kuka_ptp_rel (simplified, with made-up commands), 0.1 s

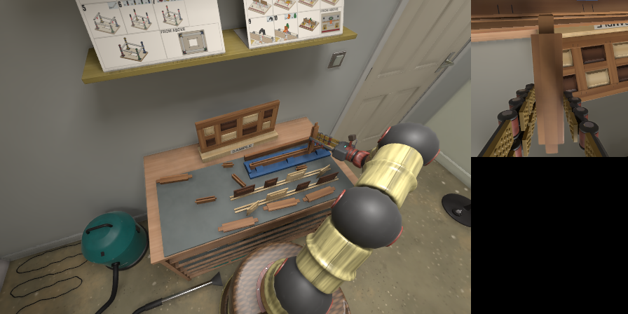R joints 65 38 37 74 90 75 40, 554 -480 196, 93 29 -23, -27 95 13, 35. Torso joints 264. Camera 45 156 949, 57 -22 -79, -36 -93 0

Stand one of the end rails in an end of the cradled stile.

PTP_REL {A1 0.43, A2 1.82, A3 0.08, A4 -1.93, A5 3.99, A6 0.15, A7 -2.29}
GRIP(0.2)
